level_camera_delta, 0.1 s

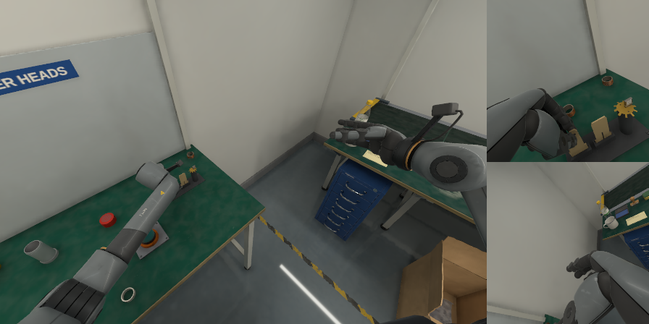R 238 287 402, -85 20 49, 53 34 78, 96, tips 17 -13 122, 29 106 123, 6 107 125, -18 107 121. L -308 635 534, 17 96 21, 67 4 -74, 0, tips 17 -39 123, 24 -52 125, 6 -52 124, -13 -40 58. Base. Head -10 45. Camera 726, 0 70 71, 100 0 0

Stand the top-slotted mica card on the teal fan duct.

R500500499500500500500t500500500 L489479481500499500500t503481492i499511496m500506496r500499499 B500500500
